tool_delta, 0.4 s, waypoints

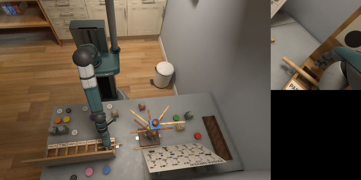R -144 1041 196, 5 100 0, 17 -1 -99, 80, tips 15 0 125, 21 94 126, 4 97 125. Base. Camera 1115, 3 86 51, 100 -3 0

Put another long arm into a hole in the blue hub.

R499522485486495493467t500516500i500484500m500482500 B500500500
